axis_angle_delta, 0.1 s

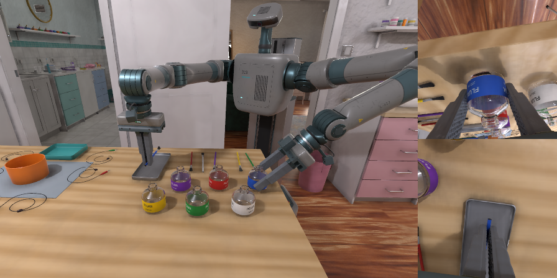R 765 -15 831, -9 -7 -99, 58 -81 0, 5. L 585 293 805, 45 -55 -71, 77 64 -1, 59. Camera 1106 540 1168, -70 -60 -38, -65 76 1

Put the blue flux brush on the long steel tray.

right position: 0.1 0.1 -2.4; gripper: 0.4
left position: 0.0 0.0 0.0; gripper: 5.4
